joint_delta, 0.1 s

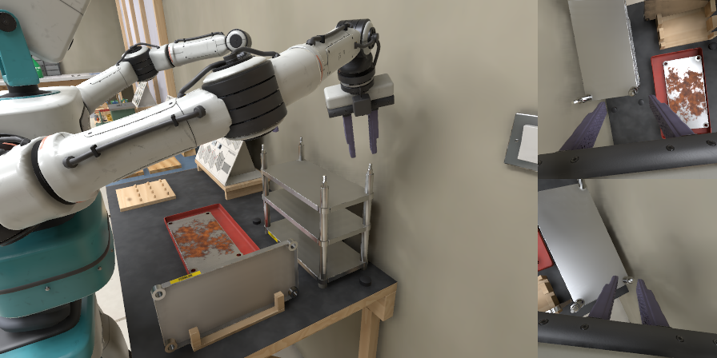R joints 107 17 -95 46 103 -77 -31, 695 -129 350, 35 22 -91, 83 -52 19, 36. L joints 115 32 -104 69 114 -86 -54, 582 184 343, 12 -18 -98, -99 -1 -12, 82. Torso joints 384. Base. Camera 192 -679 582, 39 84 -38, 89 -44 -5

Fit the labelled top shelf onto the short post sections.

R521509492530526449315500 L493581522555503553470540 B500500500
